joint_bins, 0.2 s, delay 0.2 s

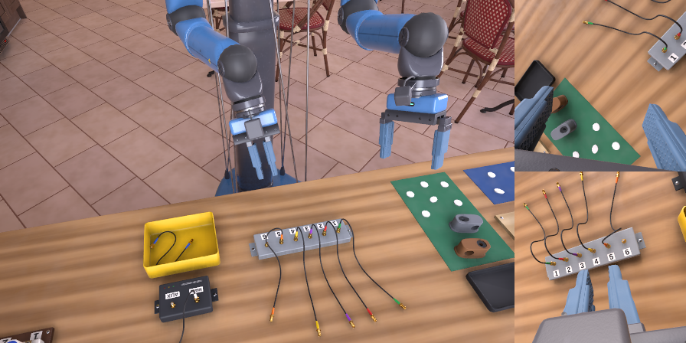R joints -8 -16 116 0 -65 24, 462 -166 186, 57 7 -82, -21 -95 -23, 19. L joints -14 9 102 0 -86 125, 566 99 233, 41 -10 -91, -85 -39 -35, 94. Torso joints 845. Camera 924 -349 688, -66 23 -71, 34 94 -1

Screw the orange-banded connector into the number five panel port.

done
